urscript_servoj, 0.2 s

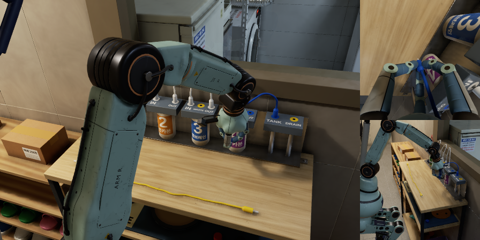R joints 24 9 101 22 47 -36, 498 -152 94, 27 9 -96, 96 -2 27, 9, tips 0 -13 145, 11 6 145, -11 6 144. Torso joints 53. Base. Camera -277 -303 718, 76 31 -57, 34 -94 -5
servoj([0.4144, 0.1498, 1.7648, 0.3857, 0.8221, -0.6217])
rq_move(238)
set_thumb([0.000, -0.013, 0.145])
set_index([0.011, 0.006, 0.145])
set_middle([-0.011, 0.006, 0.144])
set_torso([0.053])
set_base([0.000, 0.000, 0.0000])

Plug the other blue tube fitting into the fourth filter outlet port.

servoj([0.4260, 0.0987, 1.6819, 0.2897, 0.9388, -0.5488])
rq_move(255)
set_thumb([0.000, 0.002, 0.137])
set_index([-0.008, -0.005, 0.132])
set_middle([0.009, -0.005, 0.131])
set_base([0.000, 0.000, -0.0004])
